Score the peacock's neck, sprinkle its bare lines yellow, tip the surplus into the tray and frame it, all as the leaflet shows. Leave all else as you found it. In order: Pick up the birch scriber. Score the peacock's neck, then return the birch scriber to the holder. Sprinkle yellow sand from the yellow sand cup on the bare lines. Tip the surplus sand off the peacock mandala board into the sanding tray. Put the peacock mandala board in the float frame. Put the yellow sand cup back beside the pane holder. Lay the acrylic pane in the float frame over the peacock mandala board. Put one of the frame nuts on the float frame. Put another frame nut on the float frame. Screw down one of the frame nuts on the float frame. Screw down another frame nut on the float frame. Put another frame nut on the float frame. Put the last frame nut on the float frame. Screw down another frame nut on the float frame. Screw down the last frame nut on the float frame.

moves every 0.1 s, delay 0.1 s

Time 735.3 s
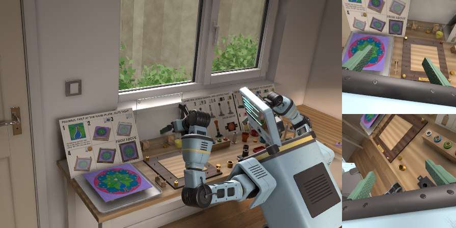C522 R623705729429563468489535593110e719717770 L515681636453561564585511552110e543714561

hold
R500499500 L500499500
R500496500e498498500 L500496499e501496499
R501491499e497496499 L501492499e502491497
R501488499e497492499 L501488499e503487496
R500485499e498489498 L501484499e503483496
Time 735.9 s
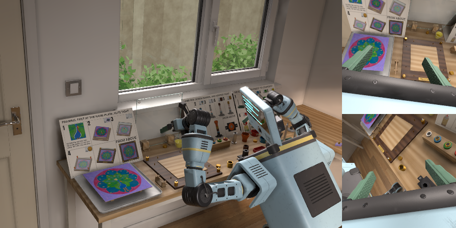C522 R623702729429563468489535593110e718715769 L516679635453560564585511552110e544710560

R500482500e498485497 L500482500e504480495
R501477500e498482496 L500478500e505476494
R501475500e497481496 L501475499e506473494
R500476499e498480496 L501476499e506473494
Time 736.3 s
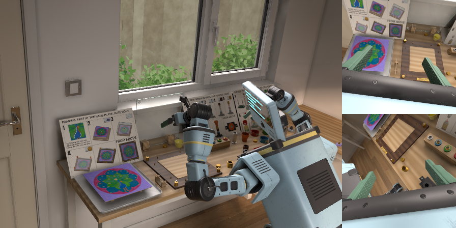C522 R624693729429563468489535593110e717707768 L516670635453560564585511552110e546700558

R500479500501500500500e500481496 L500478500501500500500e505476494
R499479500e500481496 L499479500e505476494
R499479500e501480496 L500479500e504476495
R500480500e502480496 L500479500500500501500e504476496
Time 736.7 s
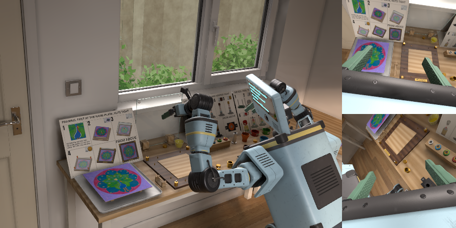C522 R624684728429563469489534593110e716698766 L516660635453560565585510552110e548689555

R500482500e501483497 L500481500e503478496
R500478500e500481497 L500478500e504475496
R500477500e500479497 L500478500e505473496
R500479500e500481497 L500479500e505475496
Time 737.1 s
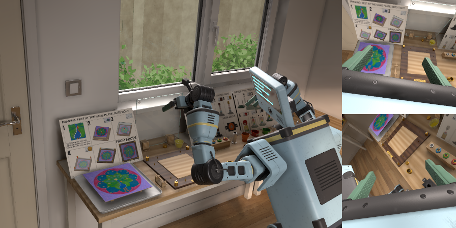C522 R624676728429563468489534593110e716692765 L516652635453560565585511552110e550681554

R500481501e500482497 L500480500e504477497
R500483501e501484497 L500483501e502480497
R500481500e501482497 L500481501e503478497
R499479500e500481497 L500480500e504477497
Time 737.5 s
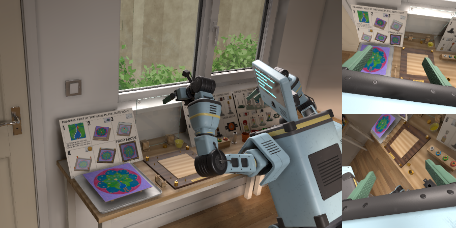C522 R624666729429563468489534593110e717682764 L516643635453560565585511552110e552668552

R500479500e499482498 L500479499e504476497
R500479500e500481498 L499479500e504475497
R500479500e501480497 L499479500e504475497
R500478500e500480498 L500478500e504475497
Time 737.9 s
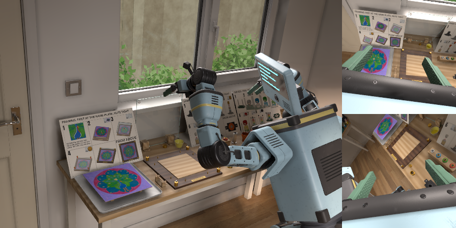C522 R624657729429563469489534593110e716674762 L516633635453560565585511551110e554658551

R500477500e500479497 L500476500e505474497
R500478500e500480498 L500478500e504475497
R500478500e500480497 L501479500e504476497
R500479500e501480497 L501479500e504477497
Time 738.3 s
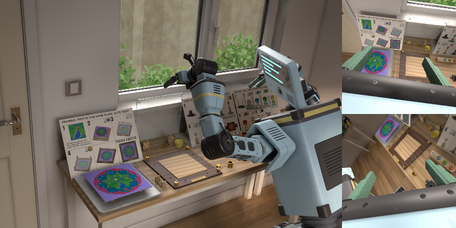C522 R624648729429563468489534593110e716665761 L516624635453560565585511551110e556647549

R500481500e501482497 L500481500e504478497
R500480500500500501500e501482497 L500480500e504477497
R500478499e501480497 L500479499e505475496
R500478499e501479496 L500478499e505475496
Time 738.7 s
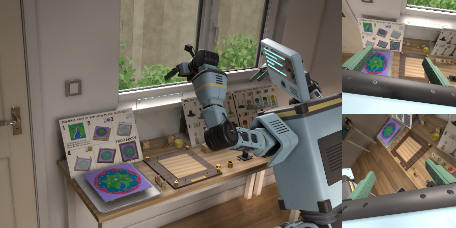C522 R624639729429563468489534593110e716656760 L516615635453560565585511551110e558637548

R500480500e501479496 L500479499e504476496
R500481500e502479496 L500480500e505476495
R500479500e502478495 L500480500e506475495
R500481500e502480495 L501481500e506476495
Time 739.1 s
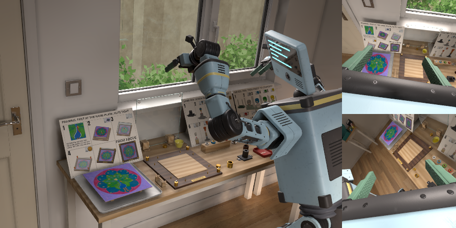C522 R624630728429563468489534593110e717647758 L516606635453560565585511551110e560626546

R500481500e502480495 L501480500e506475494
R500481500e502479494 L500480500e507473494
R500482500e503480493 L499482500e507473493
R500486501e505481492 L499485501e507473492
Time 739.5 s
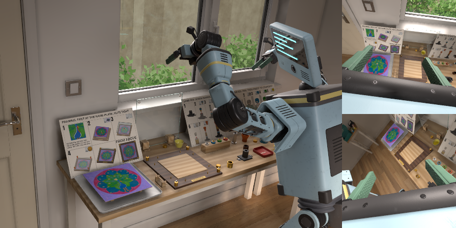C522 R624621728429563468489534593110e718639756 L516598635453560565585511551110e563614544

R499490501e505484492 L499489501e507476493
R499495502499500499500e502491495 L499495502e505483495
R499499502 L499499502500500499500e503491499
R499500501 L499500502
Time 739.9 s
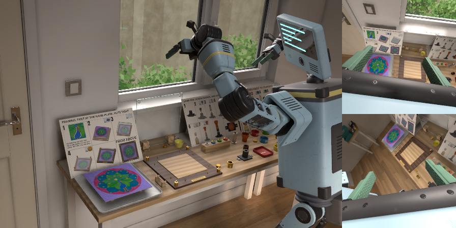C522 R623618729429563468489535593110e719634754 L516594635453560565585511551110e565606542

L499499500500500500500
hold
hold
hold
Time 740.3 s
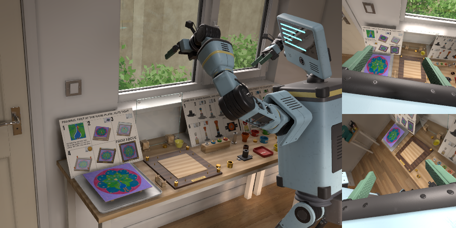C522 R623618729429563468489535593110e719635754 L515595636454561564585511551110e565606542

hold
B500502501
B501505502
B502508504
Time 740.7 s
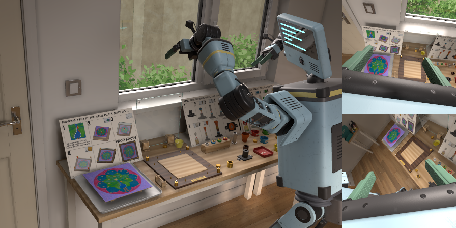C522 R623618729429563468489535593110e718635753 L515594635453561564585511552110e564606542

L499500499 B502510505
B502512507
B502515508
B503518509
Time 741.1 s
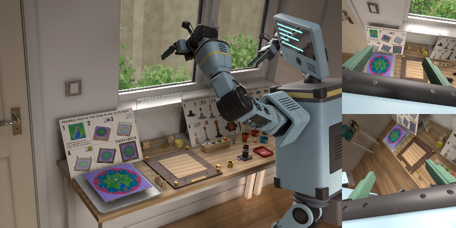C522 R616618725430563466487535593110e711635752 L510594629452561563584511553110e561606537

B503520510
B504522511
B504524512
B505527513
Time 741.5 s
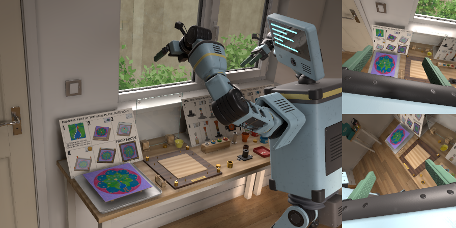C522 R604618719431563464484535592110e698635748 L501594619450561562582511556110e556606529

B505529514
B505530515
B505531516
B505533518
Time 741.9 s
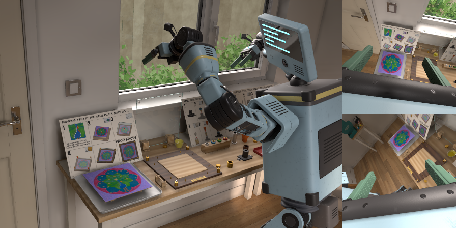C522 R588618709433563461480535591110e681635743 L490594605447560560580511560110e549606517

B505535518
B506537518
B506538519
B506538520
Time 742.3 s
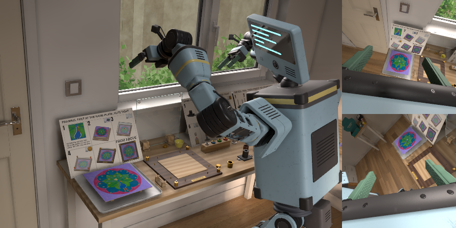C522 R570618696435563457475535590110e661635735 L478594587444560557576511564110e541606502

B506539520
B507540520
B507540520
B507541520
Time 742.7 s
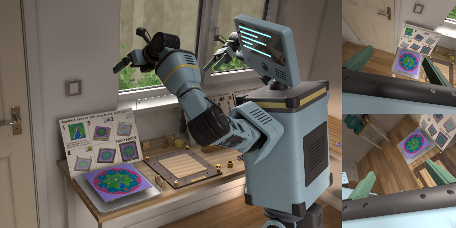C522 R551618681438563453469535588110e639634726 L466594567441560553572511568110e534606486

B506541521
B506541521
B506540520
B507540520
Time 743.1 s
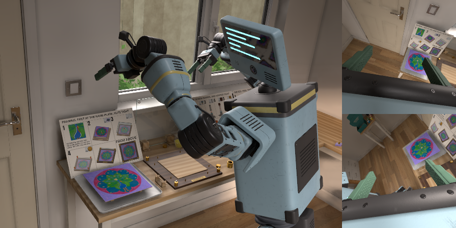C522 R532618664441563450464535586110e618634714 L454594545437560549568511573110e527606469

B507540520
B506538520
B506538519
B506536518
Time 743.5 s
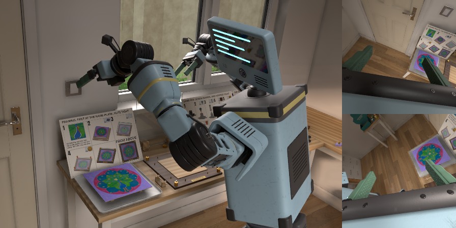C522 R515618648444563446459535584110e598635703 L444594524435560546563511577110e522606452

B506536518
B505534518
B505532517
B505531516
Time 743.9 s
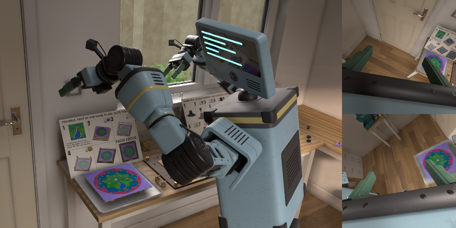C522 R501618632447563443455535582110e581635691 L437594504432560542559511580110e518606437

B505529514
B505527513
B504525513
B504523512
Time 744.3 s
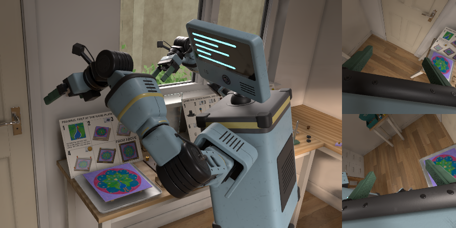C522 R490618619449563441451535580110e568634681 L431594489431560539556511582110e516606425

B504521511
B503518509
B502516508
B502513507
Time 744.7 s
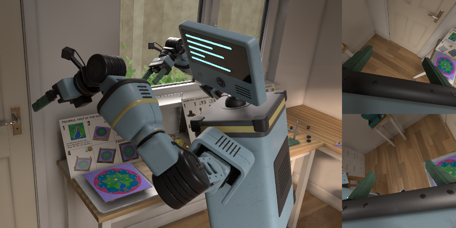C522 R484618610451563440449535579110e560634676 L428594479430560537554511584110e515606418

B502511505
B502508504
B501506503
hold
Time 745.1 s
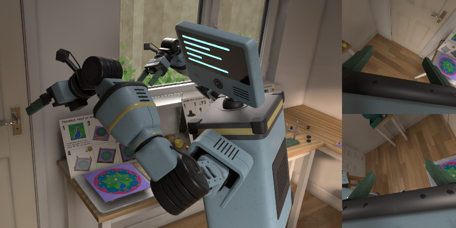C522 R480618605452563439448535578110e555634671 L427594473429560536552511585110e514606413

hold
hold
hold
hold
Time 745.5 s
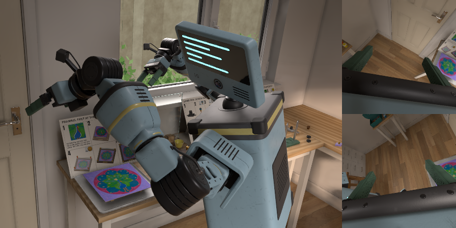C522 R481618605452563439448535578110e555634671 L427594473429560536552511585110e514606412

hold
hold
hold
hold
hold
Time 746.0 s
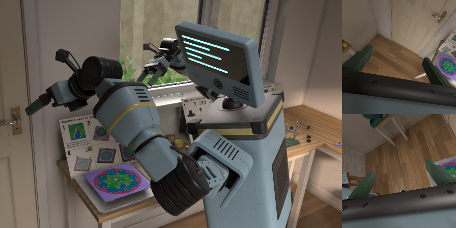C522 R480618605452563439448535578110e555634671 L427594473429560536552511585110e514606412

R500500498
R499501496498499501500
R498501494497497502500e501503501
R498501492496496502500e501502501
R498500490495496503500e501503501
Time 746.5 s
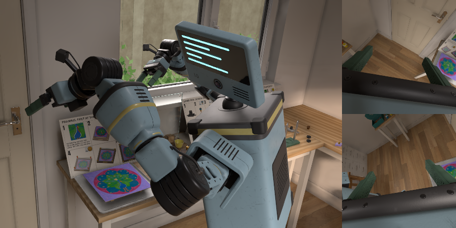C522 R480618603453560436445537575110e555635671 L427594473429561536552511585110e514606412

R498501487494496503500e502505501
R497501486492495504500e502506501
R497501485491495504500e502507501
R496502484489495505500e502509502
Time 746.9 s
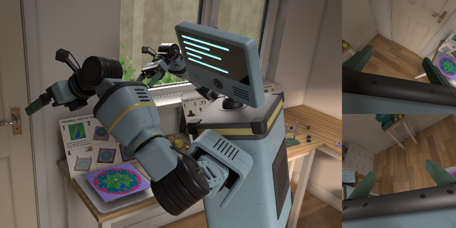C522 R479619598454551427438541567110e555638671 L427594473429560536552511585110e514606412

R495499483488496506500e503508502
R495500484487497505500e503509501
R495498485486497506500e503510501
R493499487485498506500e503511502
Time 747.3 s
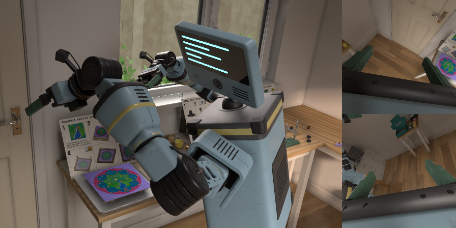C522 R477619590455533417432547556110e556641672 L427594473429560536552511585110e514606412

R491499490484501505500e504512502
R489498493483503505500e505512502
R488500497482505505500e505512501
R485504501482507504500e506513502
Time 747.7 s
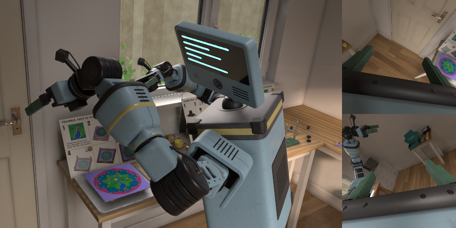C522 R473618586452509413429554545110e558646673 L427594473429560536552511585110e514606412

R483505506483510503500e506512501
R481510510483512502500e506513501
R480514515485515500500e506513501
R478521520486517498500e506514501
